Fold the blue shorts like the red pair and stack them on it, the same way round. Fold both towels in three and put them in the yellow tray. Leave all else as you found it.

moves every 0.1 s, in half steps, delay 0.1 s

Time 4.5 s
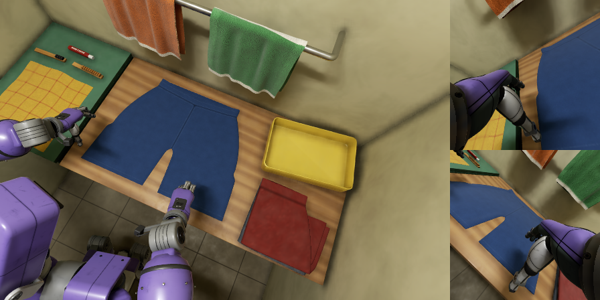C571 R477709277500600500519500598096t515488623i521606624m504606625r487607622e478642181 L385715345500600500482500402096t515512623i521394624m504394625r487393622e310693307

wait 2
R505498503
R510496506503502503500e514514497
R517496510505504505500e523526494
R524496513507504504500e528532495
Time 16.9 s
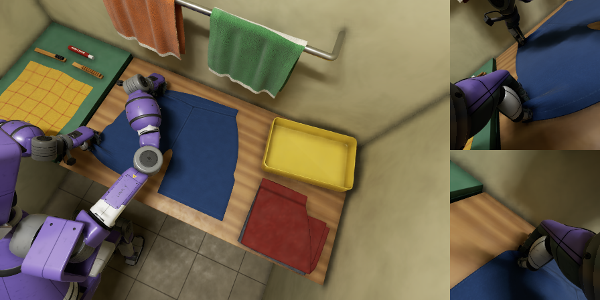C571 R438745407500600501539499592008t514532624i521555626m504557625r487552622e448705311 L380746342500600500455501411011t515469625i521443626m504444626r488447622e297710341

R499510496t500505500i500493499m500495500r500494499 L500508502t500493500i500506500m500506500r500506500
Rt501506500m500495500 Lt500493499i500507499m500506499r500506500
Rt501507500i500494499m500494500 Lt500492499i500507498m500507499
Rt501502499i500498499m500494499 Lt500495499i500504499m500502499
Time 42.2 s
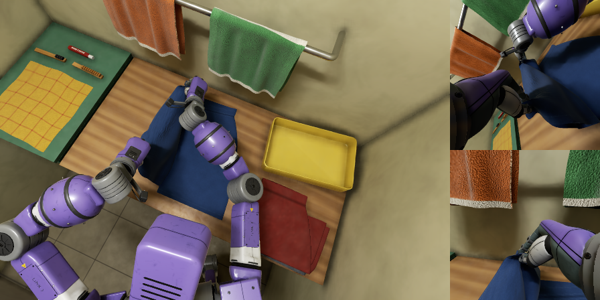C571 R478708390462576552550470581000t514538625i522551626m502549625r487547621e530701288 L443696314469592523456508410000t516464625i522449626m507448626r488453622e381674253

R510504498499496504500 L522536489495504503500
R512506497499496504500 L526526488497502503500
R511506495499496504500 L528518487499502502500
R511508495499494504500 L530512487499502502500
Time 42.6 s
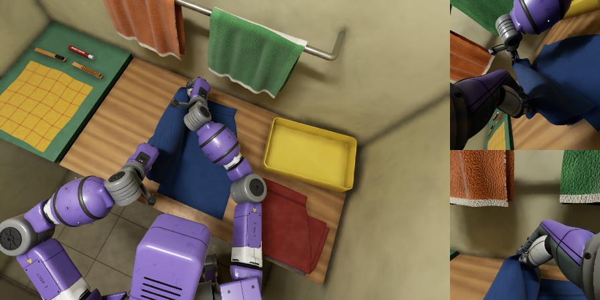C571 R480709389458575550549472583000t514538625i522551626m502549625r487547621e534703287 L449702312468592522454505411000t516464625i522449626m507448626r488453622e384676255

R511510495497494505500 L534510486497502503500
R513510495497496505500 L536510485499502502500
R514510497499496504500 L536508485499502502500e526488512
R513510495499496502500 L537506483499502502500
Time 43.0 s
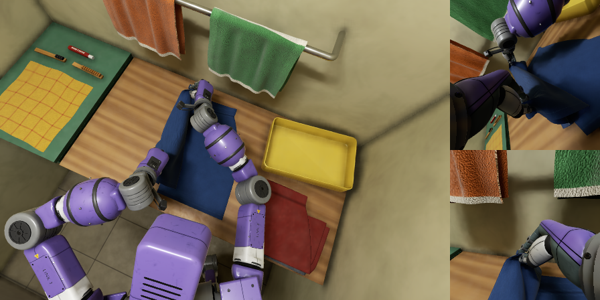C571 R483711388453574548546475585000t514538625i522551626m502549625r487547621e538705286 L456705309466592521453503412000t516464625i522449626m507448626r488453622e389674259

R513510495499496502500e523502494 L539504482
R515512494499496504500 L537502483499500502500
R513510495499496504500 L536502485499502502500
R511510495499496502500 L534500486
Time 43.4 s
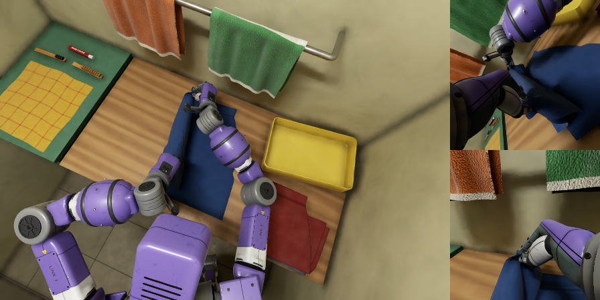C571 R486714387450574545545477587000t514538625i522551626m502549625r487547621e543706285 L465705305465591520452501412000t516464625i522449626m507448626r488453622e396673262

R509508496 L528500487
L515500492498500500500
R502502500
hold
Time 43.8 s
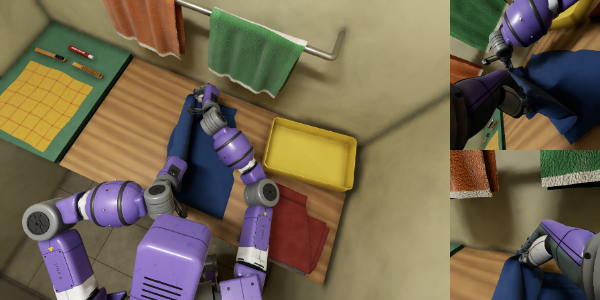C571 R487715386449574545544477587000t514538625i522551626m502549625r487547621e544707285 L468705303465591520452500413000t516464625i522449626m507448626r488453622e399672263

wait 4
L500500500
hold
hold
hold
R506504499499498502500 L507508496
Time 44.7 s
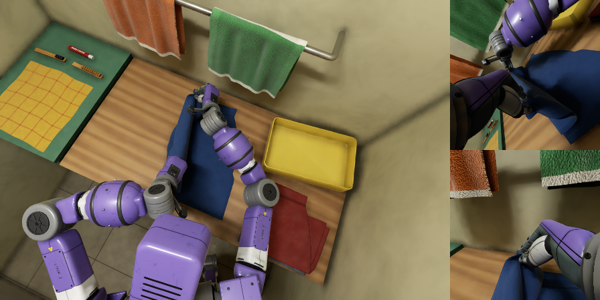C571 R487715386449574545544477587000t514538625i522551626m502549625r487547621e544707285 L468705303465591520452500413000t516464625i522449626m507448626r488453622e399672263

R511508495497496503500 L517516492500502502500
R515512494496494501500 L524522488
R517514494496494501500 L525524486500502502500
R518516491496494501500 L527526485500502500500
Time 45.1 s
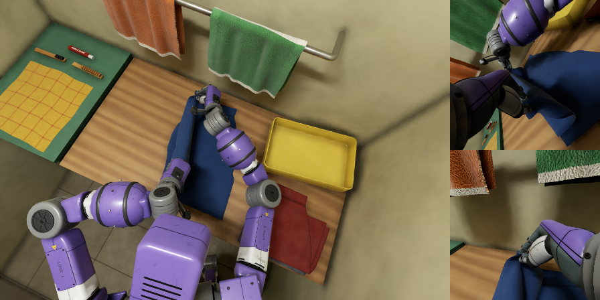C571 R490717385447574541541480589000t514538625i522551626m502549625r487547621e547708284 L472709302464591520451500413000t516464625i522449626m507448626r488453622e403673265

R520518491496494501500 L531530484500504500500
R522520490495494503500 L533532484
R522520490495492503500 L535532481500504502500e527504510
R522522490494492501500 L535532481
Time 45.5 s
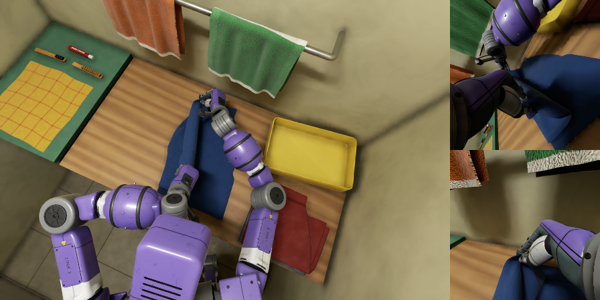C571 R494721383444575536537484591000t514537625i522551626m502549625r487547621e552710281 L479716298464591521449500414000t516464625i522449626m507448626r488453622e409675268

R522522490494492501500 L535534481500504500500
R522522490494494501500 L535534481500504500500
R522522490494494501500 L535532481
R522522490494492501500 L533532484500502502500
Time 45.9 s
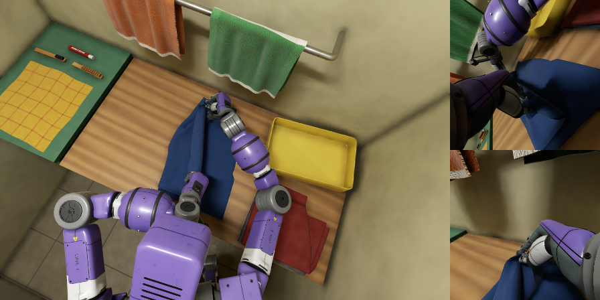C571 R499726381441576529532488594000t514537625i522551626m502549625r487547621e557712279 L487723294464591523446500416000t516464625i522449626m507448626r488453622e416678270

R520518491496492501500 L531530484500504502500
R520518491496494501500 L529528485
R519518493496494501500 L526526488500502500500
R515516494496494501500 L524522488
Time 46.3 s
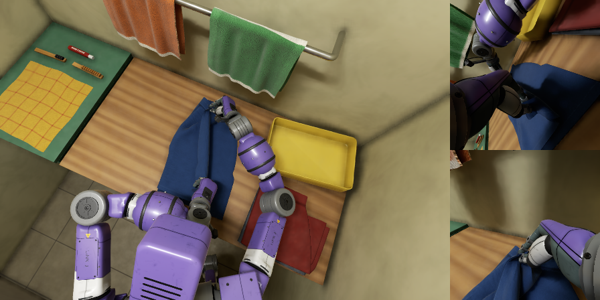C571 R503730378439576524527492596000t514537625i522551626m502549625r487547621e560713277 L493730291464590524445500416000t516464625i522449626m507448626r488453622e423682272

R513512495496496501500 L518518489500502500500
L511510493
R502502500
hold
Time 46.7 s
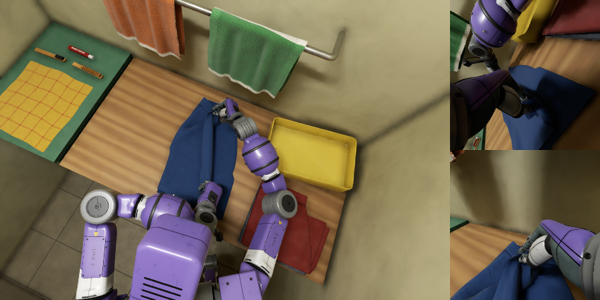C571 R506732377438576521525494597000t514537625i522551626m502549625r487547621e561713277 L497733290464590524444500417000t516464625i522449626m507448626r488453622e426683272

hold
R502504500 L505504497
R504508499498498500500 L511510493500502502500
R506512501496498501500 L515514492
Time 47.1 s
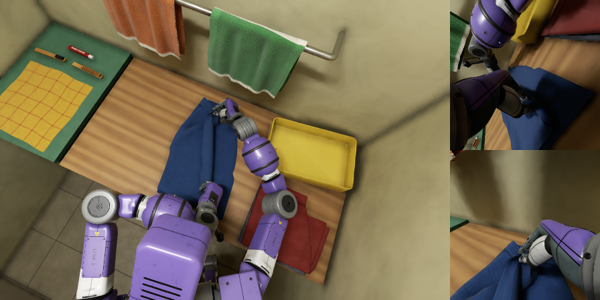C571 R506734377438576520524494597000t514537625i522551626m502549625r487547621e561714276 L498734289463590525444500417000t516464625i522449626m507448626r488453622e428684272

R506514501 L517514492502500501500e523502501
R506514499496500501500e504500499 L518516489e524500498
R508514498496500501500e503496497 L520518489500502502500
R508512500498498500500 L520516489500502502500
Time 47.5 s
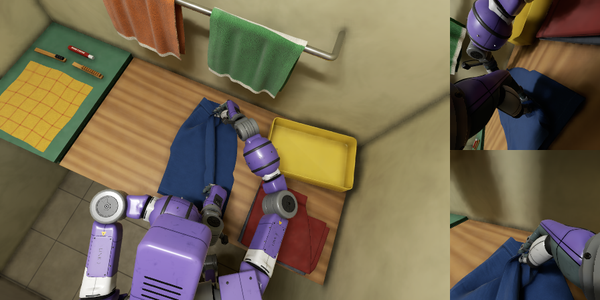C571 R507736377438576517523497597000t514537625i522551626m502549625r487547621e561714276 L502737288462589526443500418000t516464625i522449626m507448626r488453622e433684272

R508518500496498501500 L518518489500502502500
R506512501 L516516490
R506510501498500500500 L513512493e515522501
L507506494
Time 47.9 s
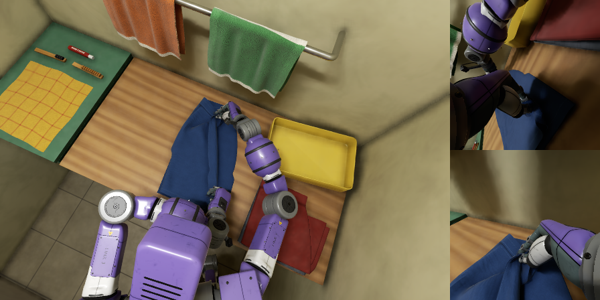C571 R509740376437576515522500597000t514537625i522551626m502549625r487547621e561715276 L505741286462588527443500418000t516464625i522448626m507448626r488453622e437687272

hold
L501500498
hold
Lr500499500
Rt504529487i497485493m503498497r499506501 L501500496500500500500t503471487i498514494m498507495r499493501
R503498505t502503497i499509500m501514501r499521503 L502500493t500498497i499493499m497489499r499479502
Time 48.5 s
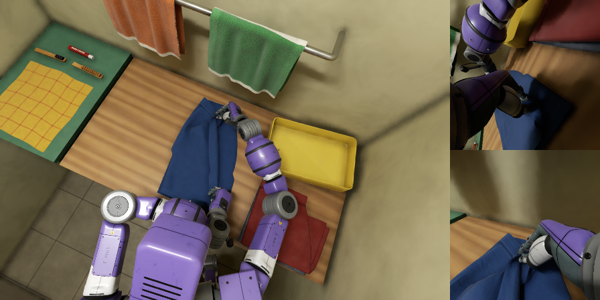C571 R509740376437576514522500597000t514537625i521551626m502551625r487548622e561715276 L505741286462588527443500418000t516463625i522448626m507448626r487451622e437688272

R506498507t501480500i500526501m500522501r500527502 L502500493t499520500i499478500m498479500r500472500
R503498505t502474500i500524499m501524500r500525500 L501500494t499527501i499476499m498475500r500480499
R503500505t501475500i500520498m501518500r501513498 L499498496t499524501i500479498m499481500r501491498
R503500505t500490500i500508499m501509500r501506498 L501498496t500509500i500491499m499492500r501493499
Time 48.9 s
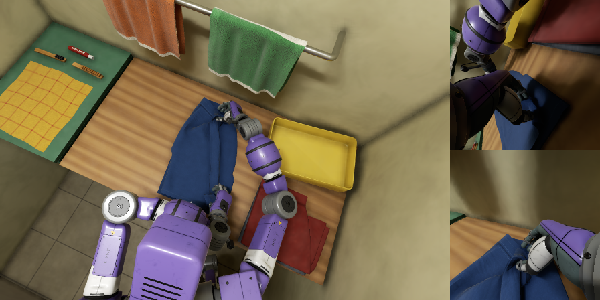C571 R510740378437576515522500597050t516513624i521579625m504579625r487578622e561714276 L506741285462588527443500418051t515486625i521421625m504421626r487425622e438688272

R503498505t500499500i500503500 Li500498500m500498500
R505498503 L501500496t500499500r500496500
R505500503i500499500 Li500501500
R505500505 L501500496
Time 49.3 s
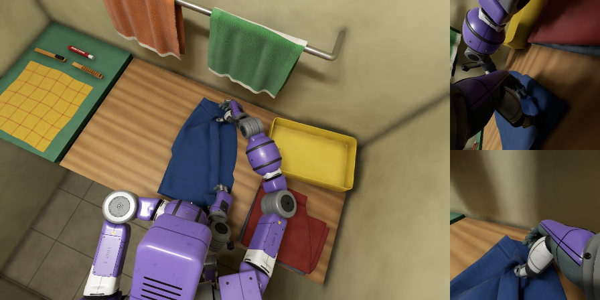C571 R511739378437576515522500597051t516514624i521580625m504580625r488580622e560714277 L506741284462588527443500418051t515486624i521420626m504420626r488420622e438688272

R503500505 L501500496
R505500503 L501498496
R505498503 L501498496
R505498505 L501500496
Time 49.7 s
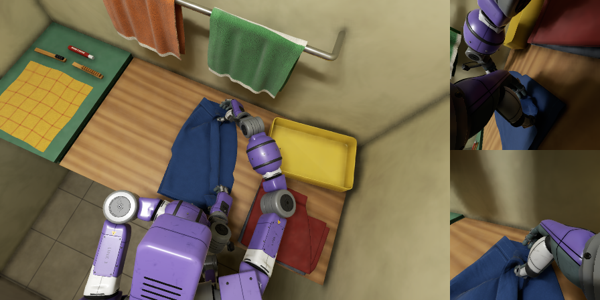C571 R512739379437576515522500597051t516514624i521579625m504580626r488580622e560714277 L506740283462588527443500418051t515486624i521421625m504420626r488420622e439688272

R503500505 L501500496
R503500505 L501500496
R505498505 L501500496
hold
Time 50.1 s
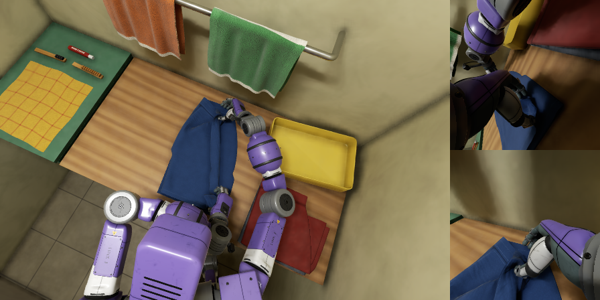C571 R513739380437576515522500597051t516514624i521579625m504580626r488580622e559713278 L506740282462588527443500418051t515486624i521421625m504420626r488420622e439688272

R500500502 L500500498
R500500502
hold
hold
R506488499498500492500 L503486497497500497500
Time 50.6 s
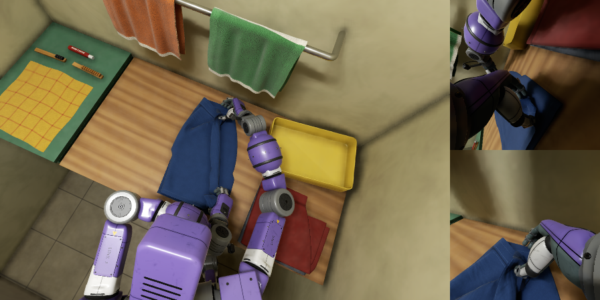C571 R513739381437576515522500597051t516514624i521579625m504580626r488580622e558713278 L506740282462588527443500418051t515486624i521421625m504420626r488420622e439688272

R510476498497500486500 L507474494494498491500
R512470497496500484500 L507468494491496488500
R512468497494500483500 L507466496488496484500e484482500
R511470495495502479500 L504466499488496484500e479472499
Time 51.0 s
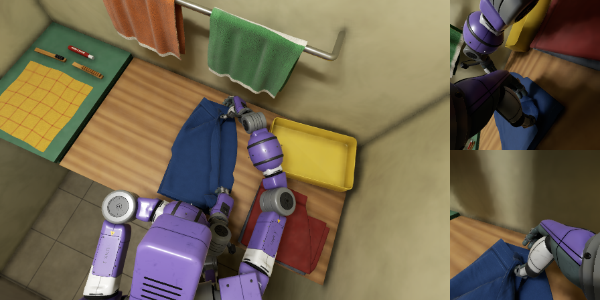C571 R516734380445582513523500597051t516514624i521579625m504580626r488580622e558708279 L508735280468592522444500417051t515486624i521421625m504420626r488420622e437686272

R507474494498502476500 L500470500490496486500e477476499
R505478495500502475500 L499472502490498486500e475478498
R502478493498502476500 L495474505490498486500e471484499
R502480491498502476500 L493476506492498485500e471488499
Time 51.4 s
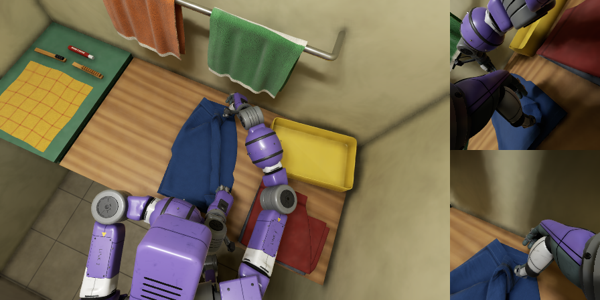C571 R518728379462592513524497597051t516514624i521579625m504580626r488580622e557702280 L508728280479597513446500416051t515486624i521421625m504420626r488420622e431681272

R500488492498502476500 L492480508492498485500e471492499
R498484492501500477500 L492482510493498487500e471496499
R496492491499500480500 L490488511493498489500e475506500
R496492493500502482500 L490494511494498491500e473508500
